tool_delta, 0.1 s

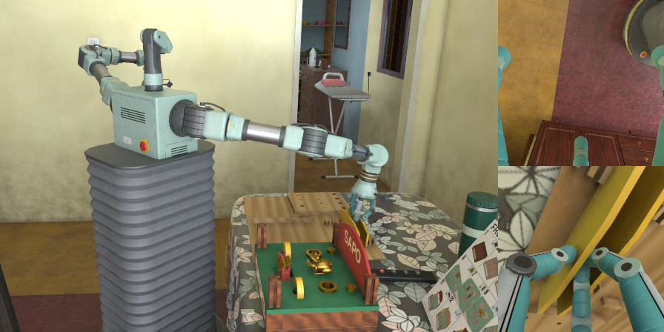R 402 668 1476, -17 99 -2, -98 -17 -7, 2, tips 0 -14 147, 5 4 146, -5 4 146. L -465 399 2140, 0 100 0, 73 0 -68, 142, tips 0 82 147, 71 -41 147, -71 -41 147. Base. Camera 737, 0 30 95, 100 -1 0

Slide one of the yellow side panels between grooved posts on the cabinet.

R500504482500500500513t500520489i477485481m522486482 L500500500 B500500500
